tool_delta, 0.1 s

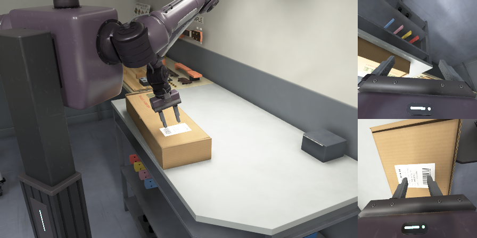R -42 551 1186, 22 97 7, -91 23 -34, 47. L -466 510 1426, 25 88 39, -84 0 54, 110. Base. Camera 683, -1 41 91, 100 2 0

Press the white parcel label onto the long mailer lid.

R500481517482499500501 L500499500 B500500500
